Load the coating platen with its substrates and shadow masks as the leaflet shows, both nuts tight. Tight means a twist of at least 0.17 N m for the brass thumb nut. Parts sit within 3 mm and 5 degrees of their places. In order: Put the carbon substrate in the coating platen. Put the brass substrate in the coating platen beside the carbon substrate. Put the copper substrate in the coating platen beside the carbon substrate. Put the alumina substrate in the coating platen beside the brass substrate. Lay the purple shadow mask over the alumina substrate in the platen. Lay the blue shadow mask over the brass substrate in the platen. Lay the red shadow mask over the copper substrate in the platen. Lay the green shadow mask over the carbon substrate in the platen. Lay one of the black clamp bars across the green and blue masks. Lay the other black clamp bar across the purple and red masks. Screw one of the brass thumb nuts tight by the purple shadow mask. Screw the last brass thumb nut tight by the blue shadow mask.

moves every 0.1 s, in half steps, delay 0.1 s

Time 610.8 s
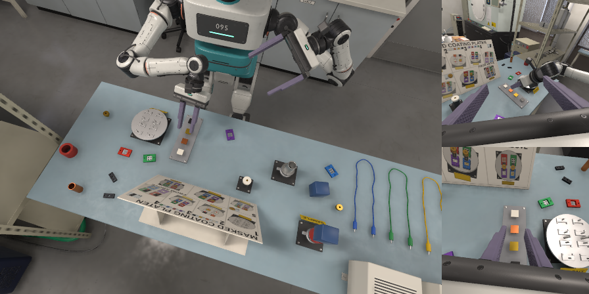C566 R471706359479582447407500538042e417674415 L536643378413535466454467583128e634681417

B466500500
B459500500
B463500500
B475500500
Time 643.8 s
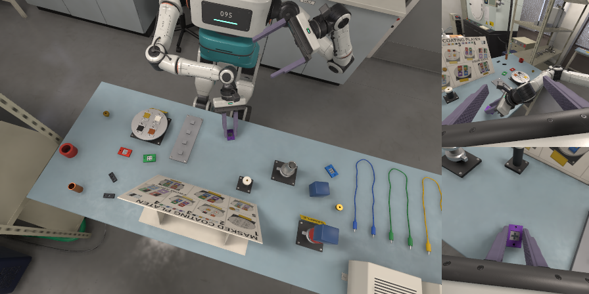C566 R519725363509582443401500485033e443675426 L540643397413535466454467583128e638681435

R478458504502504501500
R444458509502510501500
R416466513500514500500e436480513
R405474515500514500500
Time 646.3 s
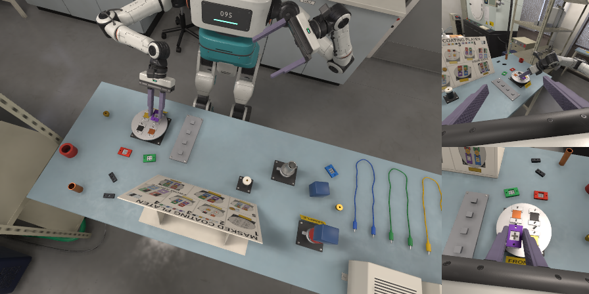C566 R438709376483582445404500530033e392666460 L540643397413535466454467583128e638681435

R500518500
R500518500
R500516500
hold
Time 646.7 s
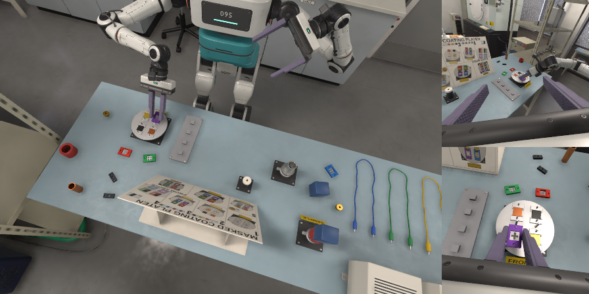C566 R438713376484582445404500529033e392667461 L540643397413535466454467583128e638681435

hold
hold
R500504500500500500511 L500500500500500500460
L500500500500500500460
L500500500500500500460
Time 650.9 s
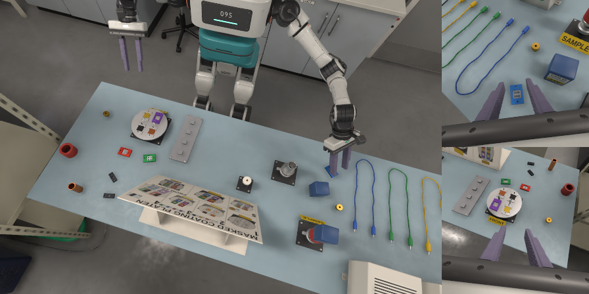C566 R418682414497582443400500506044e381652511 L630715320526582449411500454050e628684423

L499546509500502500500
L499538504
L499522502
hold
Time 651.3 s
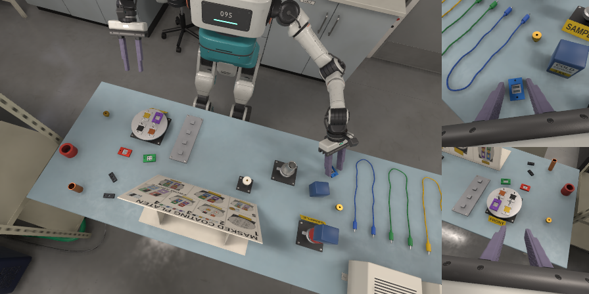C566 R418682414497582443400500506044e381652511 L629725322526582449411500455050e630687427

hold
L500500500500500500460
L500500500500500500460
L500500500500500500460
L500500500500500500465
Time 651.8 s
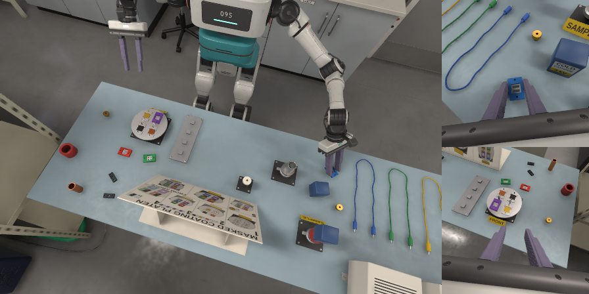C566 R418682414497582443400500506044e381652511 L629725322526582449411500455033e630687427

L500496500
L497478500
L488458503
L457458515500502500500
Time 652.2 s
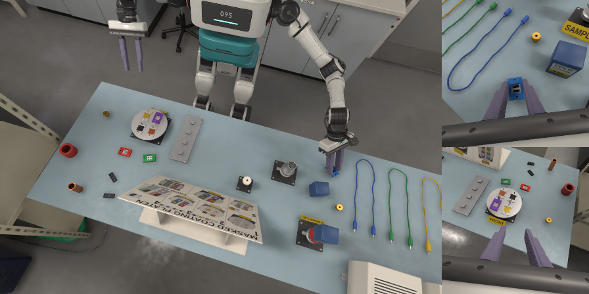C566 R418682414497582443400500506044e381652511 L629721322526582448411500455033e630686427

L426470528500506500500
L408482535501506498500
L404488537503506500500
L403490536502506501500
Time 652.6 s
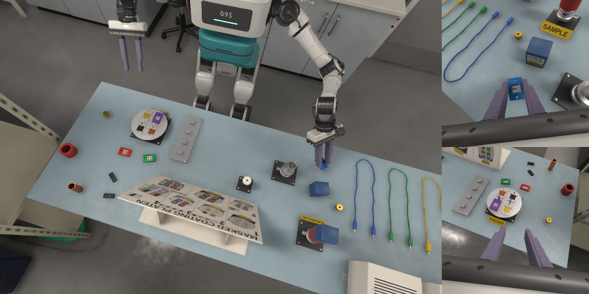C566 R418682414497582443400500506044e381652511 L612715328524582448409501459033e629686426

L403490536500506500500e485502484
L401490537500506500500e490486480
L403490536502506501500e487478473
L403490536502508501500e482478470
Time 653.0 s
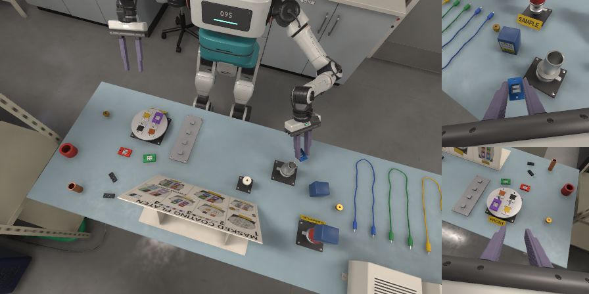C566 R418681414497582443400500506044e381652511 L591713336522581446407501463033e626686422

L403490536502508501500e479474465
L401490537500506503500e474468461
L404490537500506503500e468464459
L404490537502508501500e457464457
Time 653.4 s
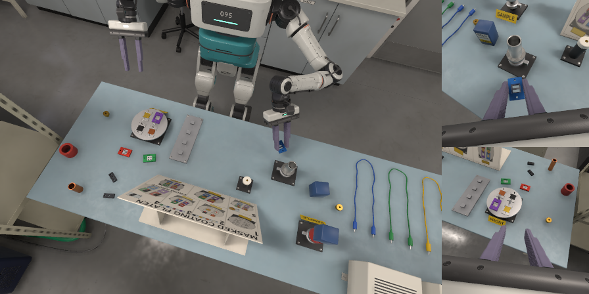C566 R418682414497582443400500506044e381653511 L569711344519582445406500467033e621681414

L403490536502508501500e453462456
L403490536500506500500e446460456
L408490535500506500500e443454459
L428492527e454458469
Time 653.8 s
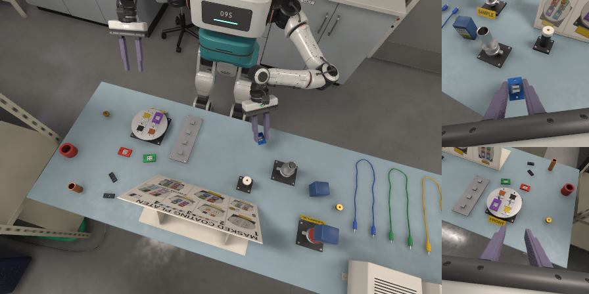C566 R418682414497582443400500506044e381652511 L548709352517581444404500472033e610672405

L451494519502504501500e465468480
L476498510e484486491
hold
hold
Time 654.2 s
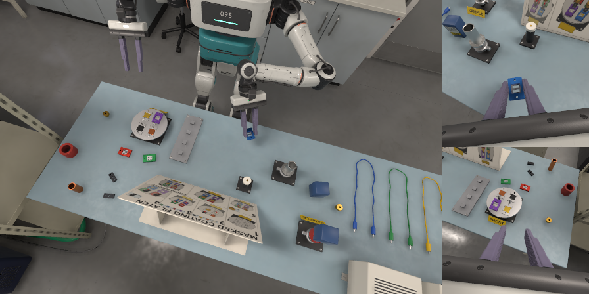C566 R418682414497582443400500506044e381653511 L539708356515582445403500474033e602665400

hold
B501500499
B504500492
B509500478
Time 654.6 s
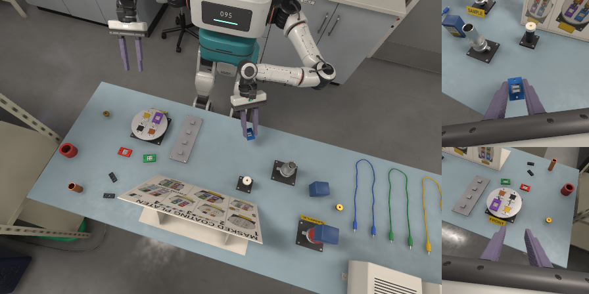C566 R418681414497582443400500506044e381653511 L538708355515582445403500475033e602665400

L498500499 B515499462
L496500499 B520499449
R497502500 B524499439
R499500502 L498500499 B526499433
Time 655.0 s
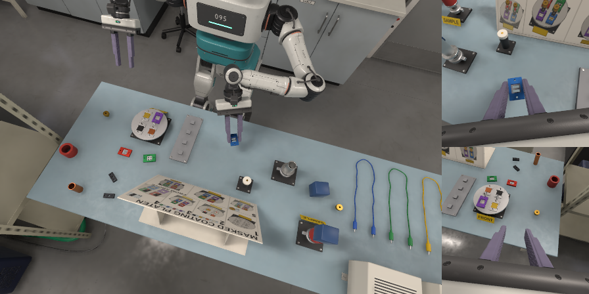C566 R406682420489582444402500519044e381653519 L518708347508582443401500487033e590666386

B527498431
B527498434
B524499439
B520499449
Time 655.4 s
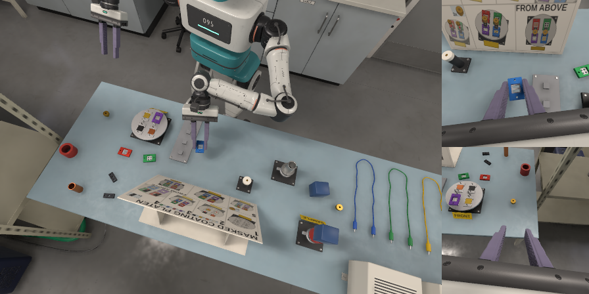C566 R388682434478582447408500539044e385652537 L483708339496582443400500508033e561665362

B515499461
L502500501 B509499476
R501500498 B503500491
L504500501
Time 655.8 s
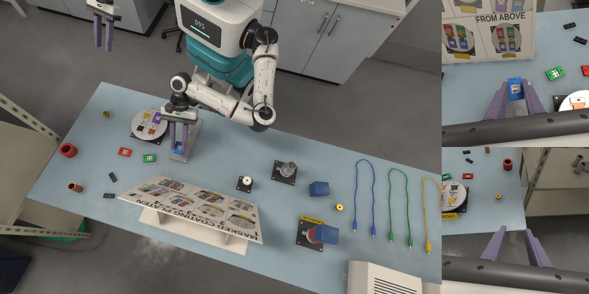C566 R381682443473582450412500548044e389652546 L465708338490582444402501518033e541666351

hold
hold
hold
hold
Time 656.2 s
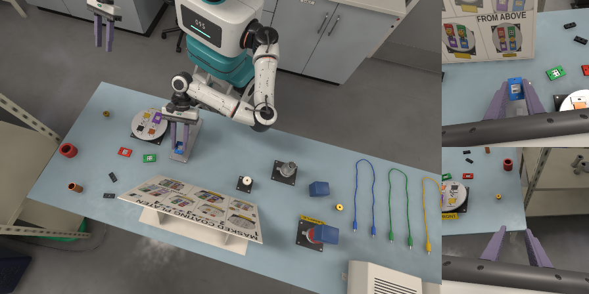C566 R381682442473582450412500548044e389653546 L466708339490582444402500518033e542666351

L498500503
L487496515e483488500
L472490529500502500500e468468499
L453486548500504500500e446450503
